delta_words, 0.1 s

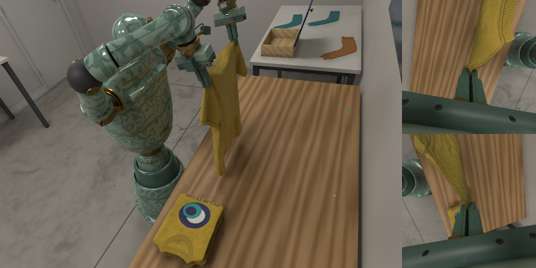R -40 447 736, 25 97 3, 89 -22 -40, 2. L 73 444 1000, 12 96 -25, -91 21 36, 2. Base. Camera 947, -9 66 74, 99 13 0

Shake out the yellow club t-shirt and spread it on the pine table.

R right 0 tipaway 0 close 2 L right 0 tipaway 0 close 2 B500500500
